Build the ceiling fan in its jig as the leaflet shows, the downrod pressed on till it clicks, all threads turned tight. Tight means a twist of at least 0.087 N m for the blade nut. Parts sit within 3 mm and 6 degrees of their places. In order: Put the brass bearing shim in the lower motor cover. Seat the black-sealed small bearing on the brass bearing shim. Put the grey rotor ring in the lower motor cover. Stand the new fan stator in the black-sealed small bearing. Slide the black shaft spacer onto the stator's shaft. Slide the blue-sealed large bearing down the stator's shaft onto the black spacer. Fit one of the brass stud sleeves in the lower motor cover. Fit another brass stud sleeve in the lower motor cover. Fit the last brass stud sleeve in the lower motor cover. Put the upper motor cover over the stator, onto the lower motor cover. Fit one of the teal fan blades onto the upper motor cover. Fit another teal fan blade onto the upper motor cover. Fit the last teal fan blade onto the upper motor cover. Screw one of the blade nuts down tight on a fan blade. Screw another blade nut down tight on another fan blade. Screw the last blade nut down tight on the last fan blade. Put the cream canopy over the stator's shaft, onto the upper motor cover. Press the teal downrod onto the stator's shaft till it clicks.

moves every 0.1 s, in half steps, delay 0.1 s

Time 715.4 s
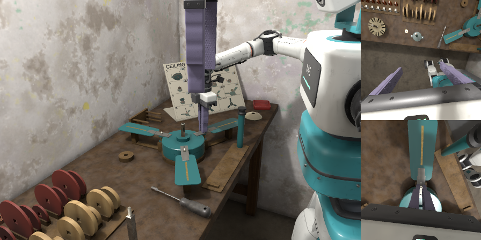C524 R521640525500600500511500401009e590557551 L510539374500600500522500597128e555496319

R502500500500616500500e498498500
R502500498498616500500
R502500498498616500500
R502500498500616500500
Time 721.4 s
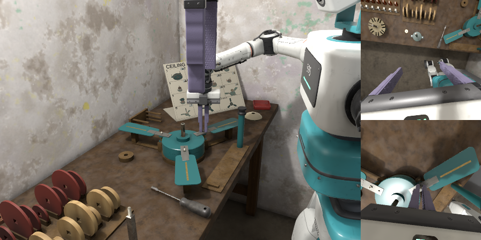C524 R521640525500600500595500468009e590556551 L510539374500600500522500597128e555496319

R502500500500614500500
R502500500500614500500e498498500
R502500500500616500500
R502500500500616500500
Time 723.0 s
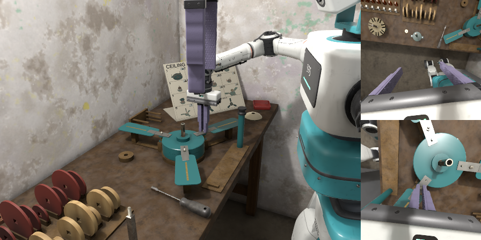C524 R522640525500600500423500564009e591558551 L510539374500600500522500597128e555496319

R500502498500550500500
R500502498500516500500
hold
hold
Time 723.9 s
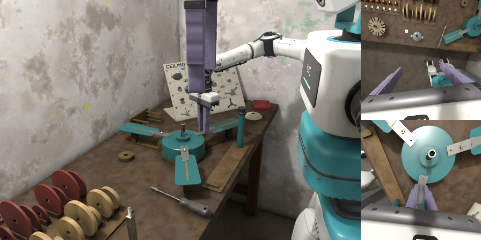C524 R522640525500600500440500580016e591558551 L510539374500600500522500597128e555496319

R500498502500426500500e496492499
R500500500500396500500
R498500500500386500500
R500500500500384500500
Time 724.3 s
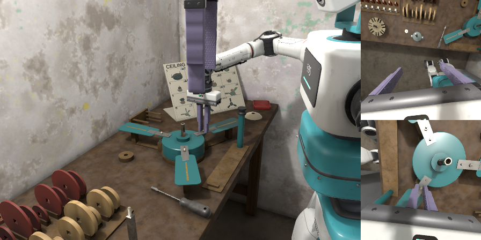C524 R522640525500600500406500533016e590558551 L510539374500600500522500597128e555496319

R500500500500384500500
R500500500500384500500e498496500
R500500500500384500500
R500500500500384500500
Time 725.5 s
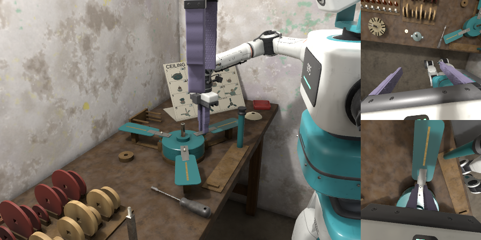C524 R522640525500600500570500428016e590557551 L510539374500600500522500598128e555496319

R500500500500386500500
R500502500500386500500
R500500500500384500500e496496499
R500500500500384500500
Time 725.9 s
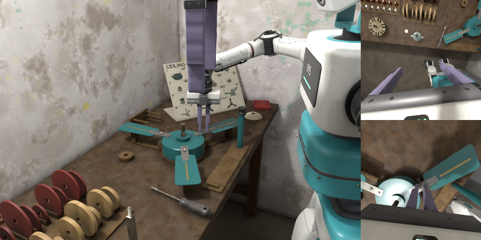C524 R522640525500600500600500508016e590557551 L510539374500600500522500597128e555496319

R500500500500384500500
R500500500500390500500
R500500502500402500500e496494499
R500500500500430500484
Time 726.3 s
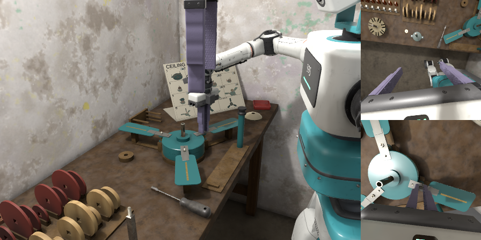C524 R522640525500600500559501581016e590556551 L510539374500600500522500597128e555496319

R500498500502468500500
hold
R500500500
hold
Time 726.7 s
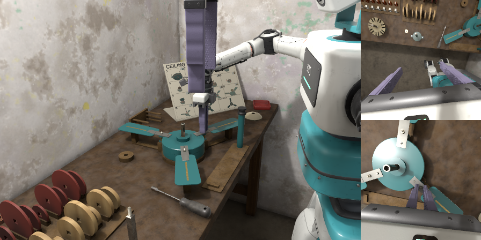C524 R522640525500600500539500592009e590556551 L510539374500600500522500597128e555496319

hold
R500502500500526500500
R500502500500574500500
R500502500500606500500
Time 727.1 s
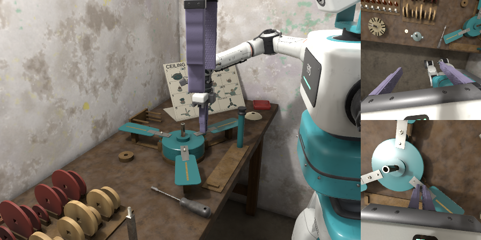C524 R522640525500600500554500584009e590556551 L510539374500600500522500597128e555496319

R500502500500614500500
R500502500500616500500e498500500
R500502500498616500500
R500502500500616500500
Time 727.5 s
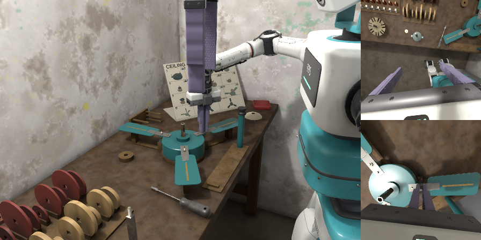C524 R521640525500600500600500502009e590557551 L510539374500600500522500598128e555496319

R500502500500616500500
R502502500500614500500e500498500
R502502500500614500500
R502502500500616500500
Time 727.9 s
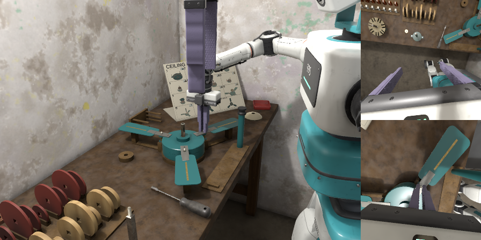C524 R521640525500600500573500431009e590557551 L510539374500600500522500597128e555495319

R502502500500616500500
R502502500500616500500e500500500
R502502500500616500500
R502502498500616500500
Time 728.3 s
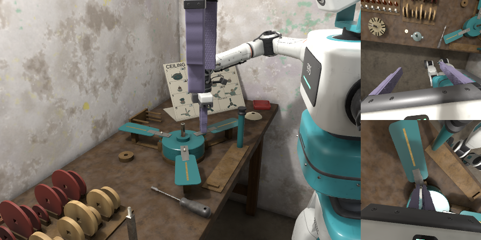C524 R521640525500600500492500400009e590557551 L510539374500600500522500597128e555495318

R502502498500616500500e498500500
R502502498500614500500
R502502498498614500500
R502502498498618500500
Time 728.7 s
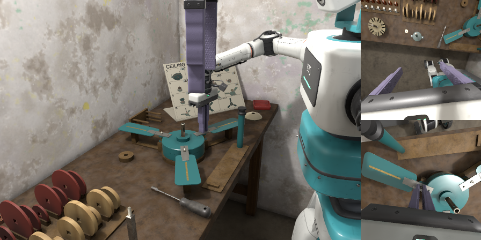C524 R521640525500600501418500443009e591558551 L510539374500600500522500598128e555496319

R500502500500618500500e496498499
R500502502500612500500
R502502500498602500500
R502502500500572500500
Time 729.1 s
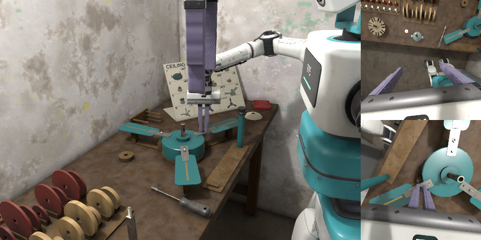C524 R521640525500600500406500534009e591558551 L510539374500600500522500597128e555496319

R502502500500532498500
hold
R502502500500502500500
hold
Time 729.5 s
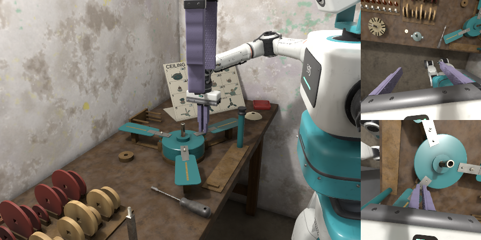C524 R521640525500600500411500546009e590558551 L510539374500600500522500597128e555496319

hold
R502502500500550500500
R502502500500590500500
R502502500498566500500e498496500
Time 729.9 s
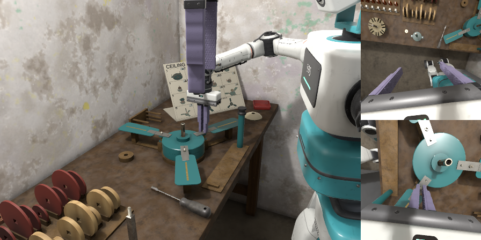C524 R521640525499600500426499567010e591558551 L510539374500600500522500597128e555496319

hold
hold
hold
R500502500500502500510
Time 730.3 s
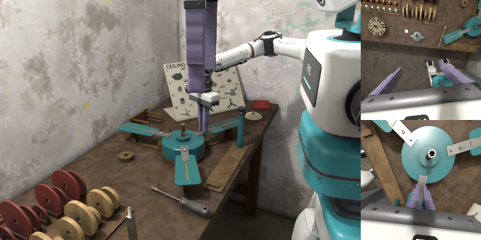C524 R521640525500600500440500580010e591558551 L510539374500600500522500597128e555496319

hold
hold
hold
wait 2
R502486500
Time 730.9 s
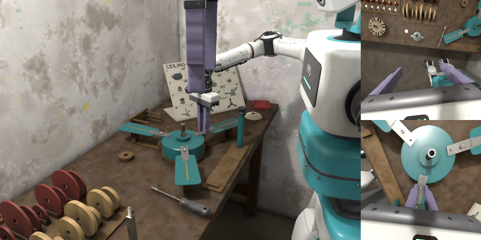C524 R522640525500600500440500580020e591558551 L510539374500600500522500597128e555496319

R505474505500498500500
R522470523500496500500
R540472542500492500540
R564486563500488500540
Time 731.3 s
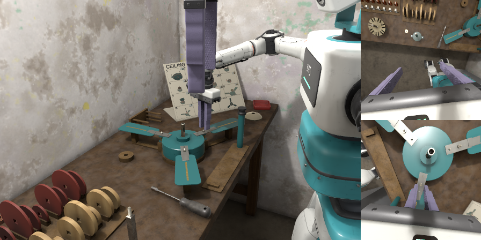C524 R525635529499600500438500579020e598556553 L510539374500600500522500597128e555496319

R580502581500486498540
R587510589500486498540
R587512589500484500540
R589512589500484500533
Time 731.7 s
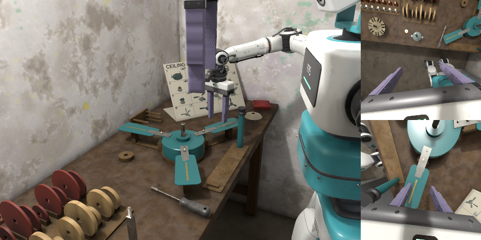C524 R543635547500600500430500572083e619555554 L510539374500600500522500597128e555496319

R589512589500486500500
R587512589500484498500
R586510591502484498500e563496485
R588510591502484500500e557498484
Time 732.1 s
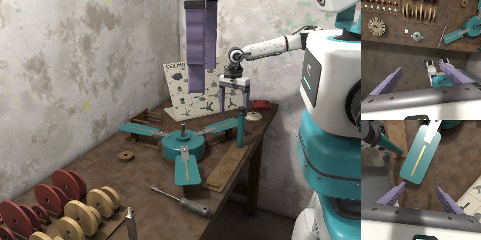C524 R563638567500600499422500563106e636554551 L510539374500600500522500598128e555496319

R589510589500484500500e549500484
R587512589500484500500e536500487
R585514588502486500500e526500492
R575520576502488498500e513498497
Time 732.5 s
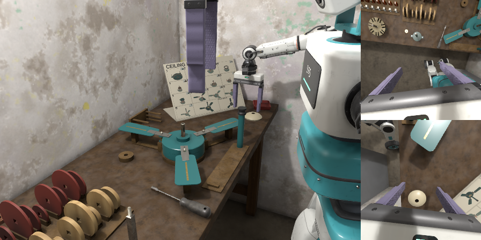C524 R582640587499600499415500553106e644554548 L510539374500600500522500597128e555496319

R560526562502488498500e500500502
R535526538e495502503
R515522518
R505512505
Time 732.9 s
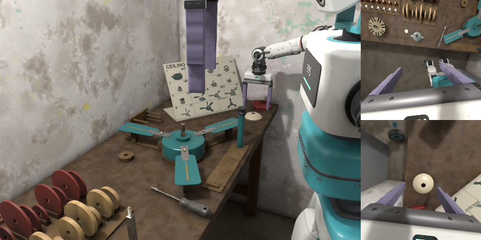C524 R594646598500600500412500547106e644554548 L510539374500600500522500598128e555496319

hold
R500500500500498500500
R500500500
R500500500500500500500
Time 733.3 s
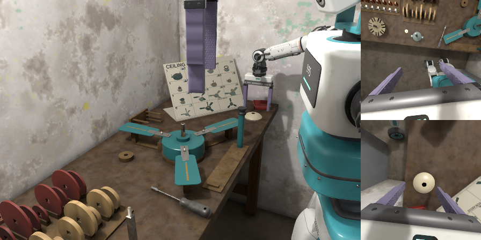C524 R594647599500600500412500547106e644554548 L510539374500600500522500597128e555496319

hold
hold
R494506499
R488512499
R485522501
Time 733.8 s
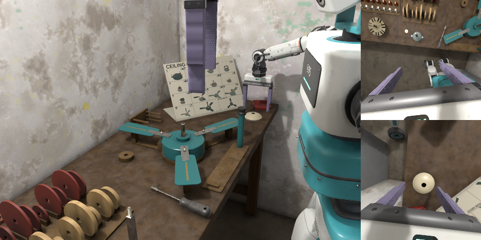C524 R593648599500600500412500547106e642554549 L510539374500600500522500597128e555496319

R485532503
R491540502
R496542499
R500532500
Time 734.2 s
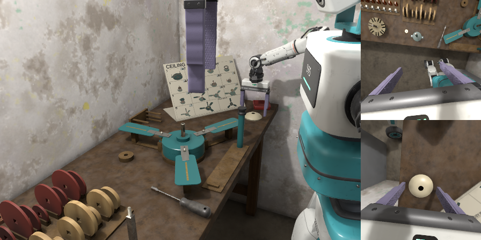C524 R591656599500600500412500547106e637555551 L510539374500600500522500597128e555496319

R500520500
R500510500
hold
hold
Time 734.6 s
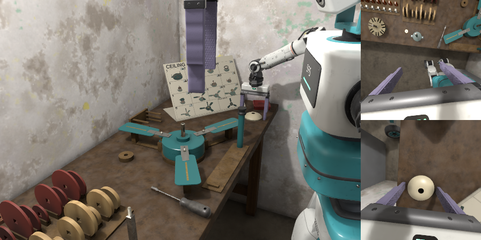C524 R591659599500600500412500547106e636555551 L510539374500600500522500598128e555496319

R500500500500500500474
hold
hold
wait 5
R500488500
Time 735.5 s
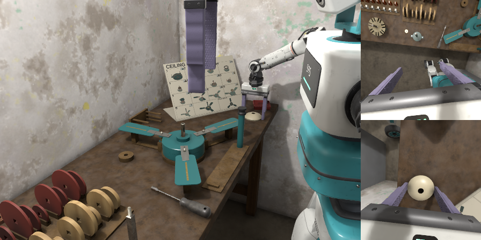C524 R591659599500600500412500547089e636555551 L510539374500600500522500597128e555496319

R500472500
R500448500
R497430497500498500500
R483426484500492500500
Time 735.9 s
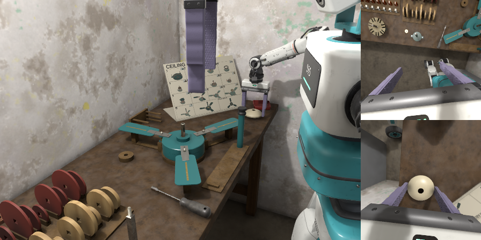C524 R590648599500600500411500546089e641554550 L510539374500600500522500597128e555496319

R466434468500484500500e517500496
R446448447498474500500e504504501
R429460431498464500500e489504504
R419468423500460498500
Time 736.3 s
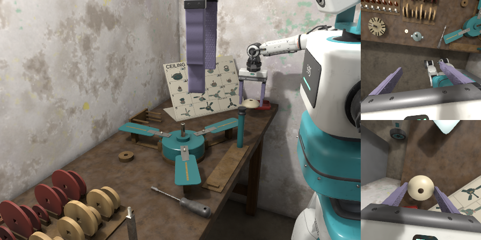C524 R581637590500600500405500532089e642554549 L510539374500600500522500597128e555496319

R416470418500458500500
R418470418498458500500
R417470420498458500500
R417472420498460500500
